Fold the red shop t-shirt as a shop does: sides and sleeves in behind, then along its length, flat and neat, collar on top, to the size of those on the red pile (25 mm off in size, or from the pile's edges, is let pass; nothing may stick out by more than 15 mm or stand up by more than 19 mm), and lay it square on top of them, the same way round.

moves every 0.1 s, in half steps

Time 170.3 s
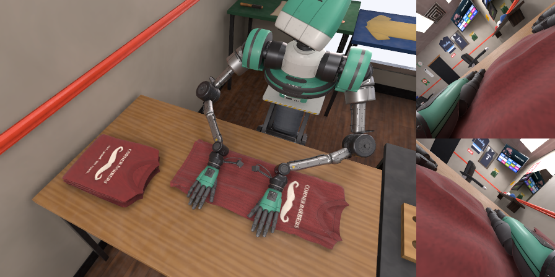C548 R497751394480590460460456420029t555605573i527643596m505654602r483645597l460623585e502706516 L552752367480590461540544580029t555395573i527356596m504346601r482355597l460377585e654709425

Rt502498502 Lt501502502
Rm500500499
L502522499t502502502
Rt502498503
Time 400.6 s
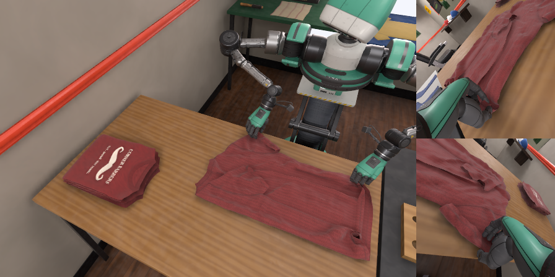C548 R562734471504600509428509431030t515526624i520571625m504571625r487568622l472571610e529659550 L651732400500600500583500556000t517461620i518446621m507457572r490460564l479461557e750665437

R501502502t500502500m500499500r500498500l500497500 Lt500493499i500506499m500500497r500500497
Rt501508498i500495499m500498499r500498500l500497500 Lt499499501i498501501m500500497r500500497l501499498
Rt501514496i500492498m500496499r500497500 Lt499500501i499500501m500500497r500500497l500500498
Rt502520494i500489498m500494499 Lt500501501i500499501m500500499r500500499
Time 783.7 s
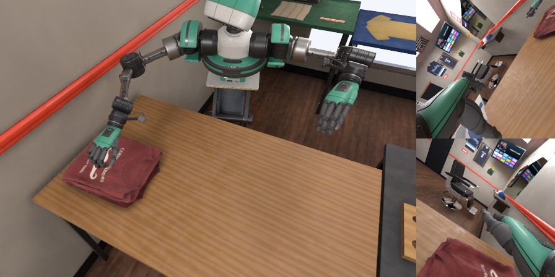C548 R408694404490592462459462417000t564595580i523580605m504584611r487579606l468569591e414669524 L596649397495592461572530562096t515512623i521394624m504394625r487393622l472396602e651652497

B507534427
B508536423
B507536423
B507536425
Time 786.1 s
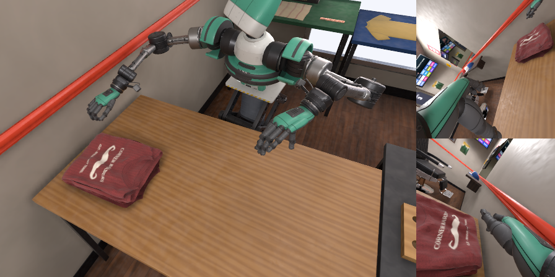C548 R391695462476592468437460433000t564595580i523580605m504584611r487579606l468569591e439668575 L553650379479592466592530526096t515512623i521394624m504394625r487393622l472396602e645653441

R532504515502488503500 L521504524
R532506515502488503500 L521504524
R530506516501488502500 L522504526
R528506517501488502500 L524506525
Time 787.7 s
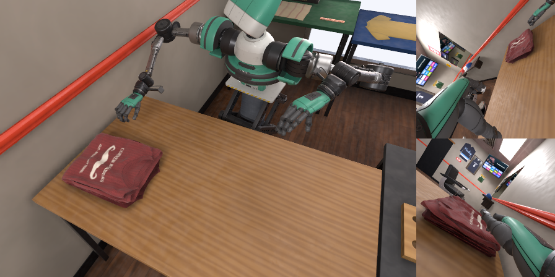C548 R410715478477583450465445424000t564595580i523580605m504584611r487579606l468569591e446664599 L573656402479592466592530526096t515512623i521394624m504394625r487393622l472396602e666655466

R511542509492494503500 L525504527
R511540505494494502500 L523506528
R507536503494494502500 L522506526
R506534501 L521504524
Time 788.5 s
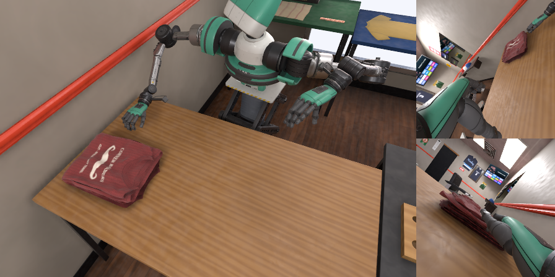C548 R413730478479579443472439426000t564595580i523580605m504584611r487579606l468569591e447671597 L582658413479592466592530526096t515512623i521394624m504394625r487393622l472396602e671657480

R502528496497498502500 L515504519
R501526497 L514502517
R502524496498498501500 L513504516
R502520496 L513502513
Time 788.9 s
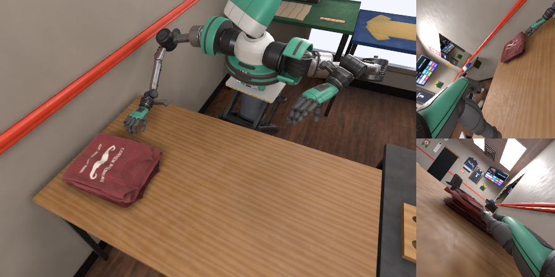C548 R413735477479578441473437427000t564595580i523580605m504584611r487579606l468569591e447675596 L584659416479592466592530526096t515512623i521394624m504394625r487393622l472396602e672659485

R502512499 L510502508
R500504500
hold
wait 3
R497498499
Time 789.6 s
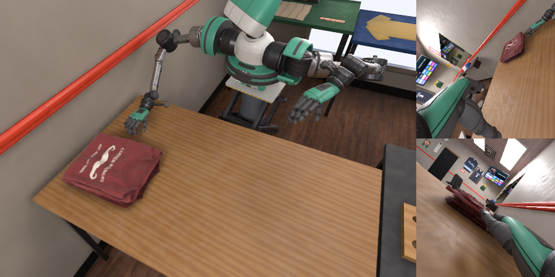C548 R413737477479578441473437427000t564595580i523580605m504584611r487579606l468569591e447677595 L585659417479592467592530526096t515512623i521394624m504394625r487393622l472396602e673659487

hold
hold
R500498500
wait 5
R497500499
R494502499500498500500
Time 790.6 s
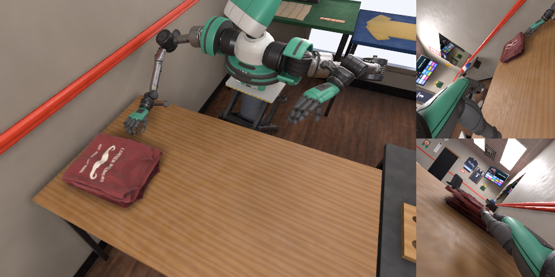C548 R413736476479578441474438427000t564595580i523580605m504584611r487579606l468569591e447677595 L585659417479592467592530526096t515512623i521394624m504394625r487393622l472396602e673659487

R493504497
R493504497500498500500
R493504497
R492504496500498500500
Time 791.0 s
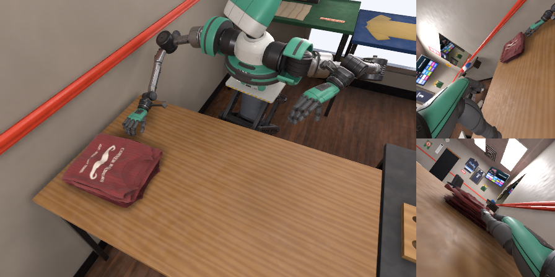C548 R411737476479578441475437426000t564595580i523580605m504584611r487579606l468569591e447678594 L585659417479592467592530526096t515512623i521394624m504394625r487393622l472396602e673659487

R492504496
R491504494500498500500
R491504494
R493504493500498500500
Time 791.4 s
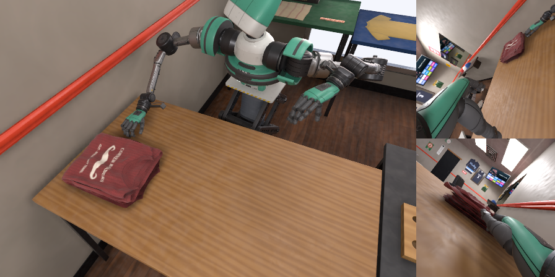C548 R409738474480578441476437426000t564595580i523580605m504584611r487579606l468569591e447680593 L585659417479592467592530526096t515512623i521394624m504394625r487393622l472396602e673659487

R494502492
R494500492
R494498492
R495500489
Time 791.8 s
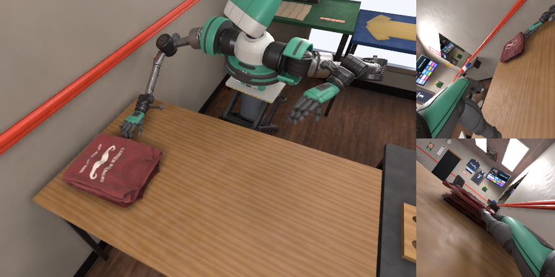C548 R408738473481578441476438426000t564595580i523580605m504584611r487579606l468569591e447681591 L585659417479592467592530526096t515512623i521394624m504394625r487393622l472396602e673659487

R495500489
R496500491
R494498492
R496498491
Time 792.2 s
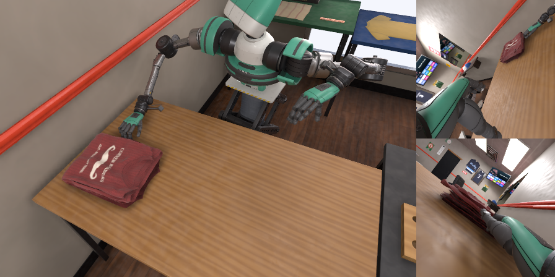C548 R407738470481578440476437426000t564595580i523580605m504584611r487579606l468569591e447682589 L585659417479592467592530526096t515512623i521394624m504394625r487393622l472396602e673659487

R498500489
R498500489
R496498491
R494498492
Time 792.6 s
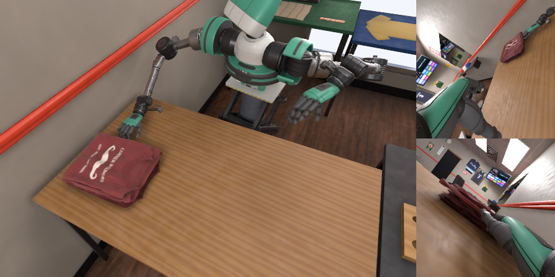C548 R407738468481578441476437426000t564595580i523580605m504584611r487579606l468569591e447683588 L585659417479592467592530526096t515512623i521394624m504394625r487393622l472396602e673659487

R497498492
R498500494
hold
hold
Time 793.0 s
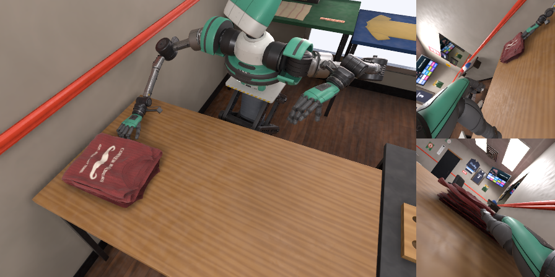C548 R406738467481578440476437426000t564595580i523580605m504584611r487579606l468569591e446684587 L585659417479592467592530526096t515512623i521394624m504394625r487393622l472396602e673659487

R500498500
hold
Rm501500501
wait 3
R504500509m499500499
R507500517e497482509
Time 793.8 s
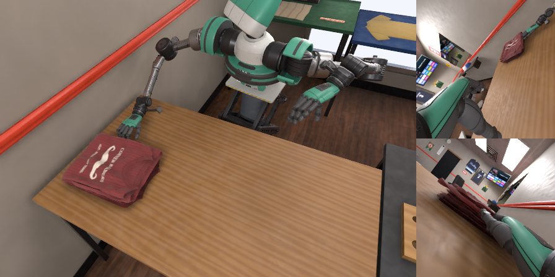C548 R406738468481578440476437426000t564595580i523580605m505584611r487579606l468569591e446684587 L585659417479592467592530526096t515512623i521394624m504394625r487393622l472396602e673659487

R511500524e498478516
R511498524e500482519
R513502520499498498500e502490518
R513500513e502492513
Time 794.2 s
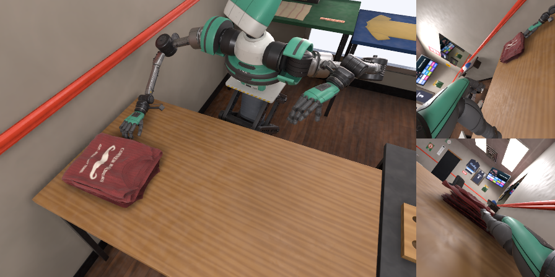C548 R409738472481578440476437426000t564595580i523580605m504584611r487579606l468569591e446680591 L585659417479592467592530526096t515512623i521394624m504394625r487393622l472396602e673659487

R515500504
R513498498 L500498500
R518500495
R523500492
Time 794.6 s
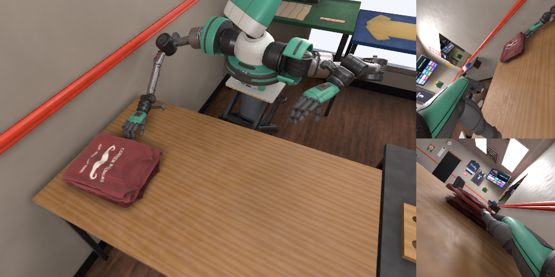C548 R412738473481578440476437426000t564595580i523580605m504584611r487579606l468569591e447680592 L585659417479592467592530526096t515512623i521394624m504394625r487393622l472396602e673659487

R528500491
R529500490
R532500491
R536498488
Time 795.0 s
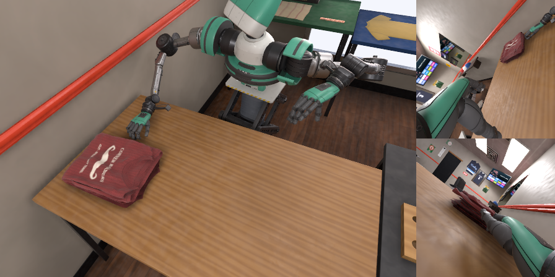C548 R418739471481578440476437426000t564595580i523580605m504584611r487579606l468569591e447681592 L585659417479592467592530526096t515512623i521394624m504394625r487393622l472396602e673659487

R536498488
R533498488
R529500490
R526500492
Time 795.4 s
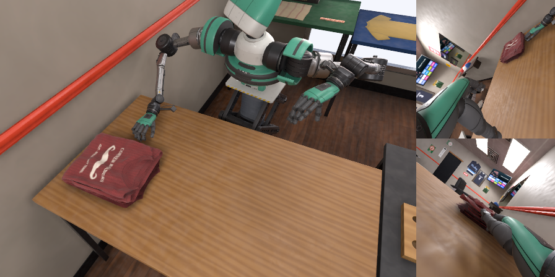C548 R425739469481578440476437426000t564595580i523580605m504584611r487579606l468569591e447681591 L585659417479592467592530526096t515512623i521394624m504394625r487393622l472396602e673659487

R516500495
hold
hold
hold
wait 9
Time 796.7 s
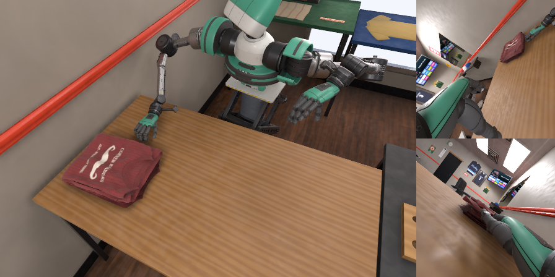C548 R427739468481578440476437426000t564595580i523580605m504584611r487579606l468569591e447681591 L585659417479592467592530526096t515512623i521394624m504394625r487393622l472396602e673659487

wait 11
R497498502
R492496503
R488496503
R486496504500498500500
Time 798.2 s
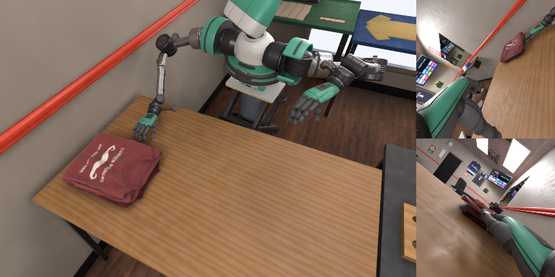C548 R425738468482578440476437426000t564595580i523580605m504584611r487579606l468569591e447681591 L585659417479592467592530526096t515512623i521394624m504394625r487393622l472396602e673659487

R484496505
R484498505
R483496507
R483496507501498502500
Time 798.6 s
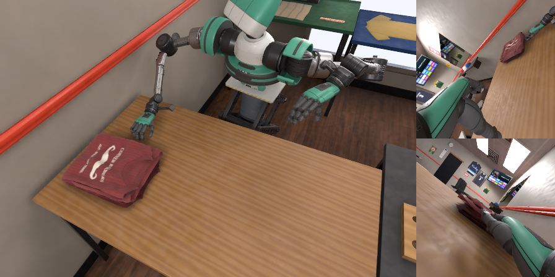C548 R422738469482578440477437426000t564595580i523580605m504584611r487579606l468569591e447680592 L585659417479592467592530526096t515512623i521394624m504394625r487393622l472396602e673659487

R483496504
R483496504500498500500
R485498503
R485498503
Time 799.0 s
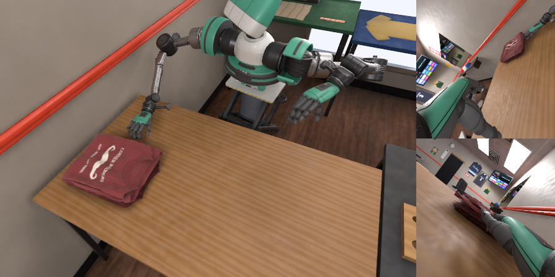C548 R419737470483578440478437425000t564595580i523580605m504584611r487579606l468569591e447681592 L585659417479592467592530526096t515512623i521394624m504394625r487393622l472396602e673659487

R488496501
R491498501
R493498500
R492500498
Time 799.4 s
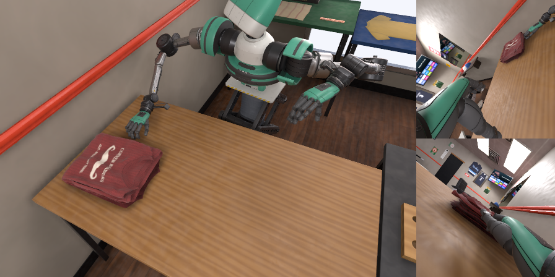C548 R416736470483578440478437425000t564595580i523580605m504584611r487579606l468569591e447681592 L585659417479592467592530526096t515512623i521394624m504394625r487393622l472396602e673659487

R492498496
R494500492
R493500490
R492500488
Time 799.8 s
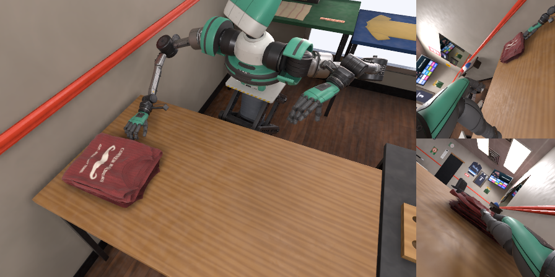C548 R415737469483578440478437425000t564595580i523580605m504584611r487579606l468569591e447683591 L585659417479592467592530526096t515512623i521394624m504394625r487393622l472396602e673659487

R492498488e497504488
R493498486e497502488
R493500486
R495500484
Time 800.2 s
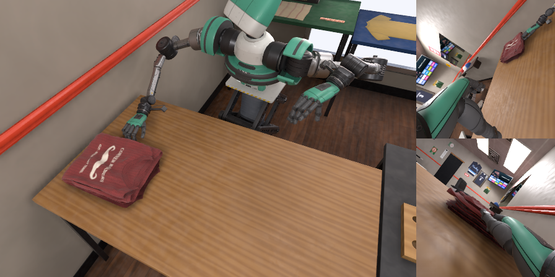C548 R413736466483578440478437425000t564595580i523580605m504584611r487579606l468569591e447684588 L585659417479592467592530526096t515512623i521394624m504394625r487393622l472396602e673659487

R494500487
R494500487
R494500487
R497498488m501500501
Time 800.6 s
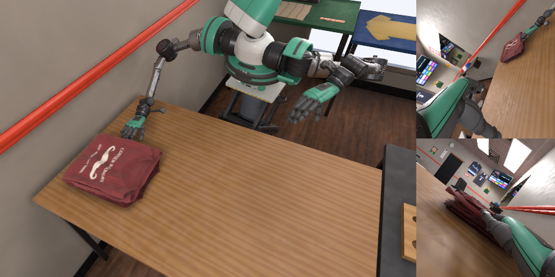C548 R412736463483578440478437425000t564595580i523580605m504584611r487579606l468569591e447686586 L585659417479592467592530526096t515512623i521394624m504394625r487393622l472396602e673659487

hold
hold
hold
hold
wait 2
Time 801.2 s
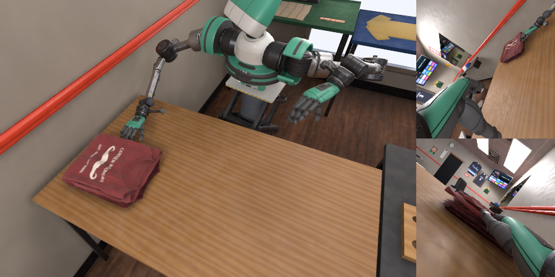C548 R412736462483578440478437425000t564595580i523580605m505584611r487579606l468569591e447686585 L585659417479592467592530526096t515512623i521394624m504394625r487393622l472396602e673659487

R503500508500498500500m499500500
R505502518
R507502524
R508500526
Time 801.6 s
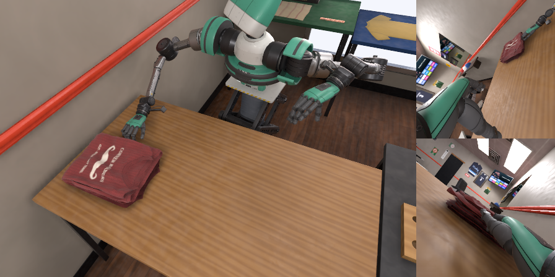C548 R413737466483578440479437425000t564595580i523580605m504584611r487579606l468569591e447685588 L585659417479592467592530526096t515512623i521394624m504394625r487393622l472396602e673659487

R510500527
R511500524
R509500518
R507498510
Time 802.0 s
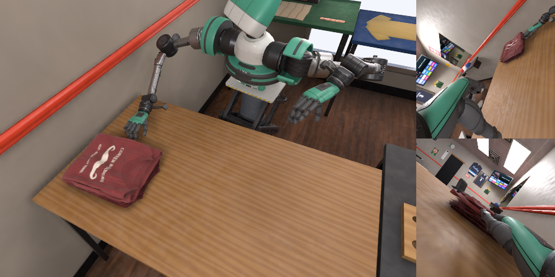C548 R415737470483578439479437425000t564595580i523580605m504584611r487579606l468569591e447682591 L585659417479592467592530526096t515512623i521394624m504394625r487393622l472396602e673659487

R509500503
R513500498
R518498495
R523498492
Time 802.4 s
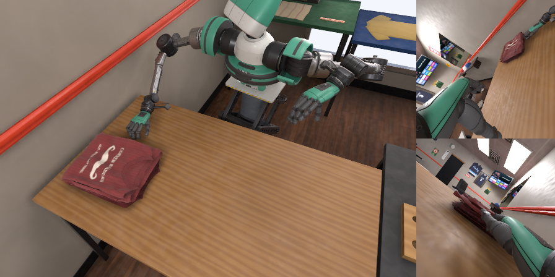C548 R418737470483578440479437425000t564595580i523580605m504584611r487579606l468569591e447681592 L585659417479592467592530526096t515512623i521394624m504394625r487393622l472396602e673659487

R528498491
R532500491
R532500491
R531498489
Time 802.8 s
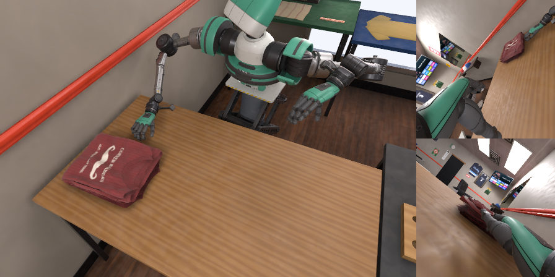C548 R425737468483578440479437425000t564595580i523580605m504584611r487579606l468569591e447681591 L585659417479592467592530526096t515512623i521394624m504394625r487393622l472396602e673659487

R529498490
R525498491
R514500496
hold
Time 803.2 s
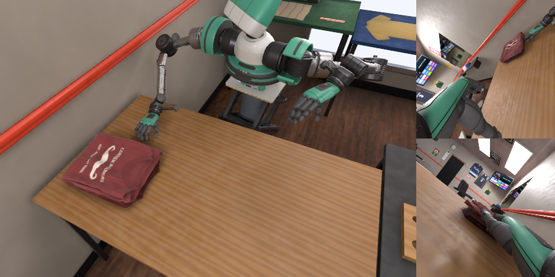C548 R429737467483578440479437425000t564595580i523580605m504584611r487579606l468569591e447681591 L585659417479592467592530526096t515512623i521394624m504394625r487393622l472396602e673659487

hold
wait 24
R501500497
R499500496
R496498493
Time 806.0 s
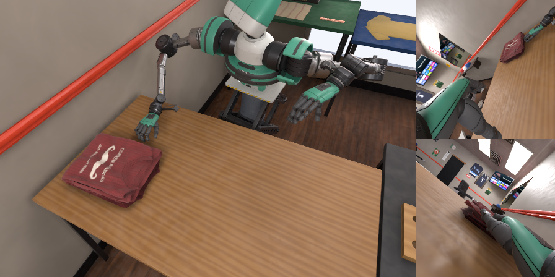C548 R428737466483578440479437425000t564595580i523580605m504584611r487579606l468569591e447681590 L585659417479592467592530526096t515512623i521394624m504394625r487393622l472396602e673659487

R496498493
R496498493
R496500493
R496500491
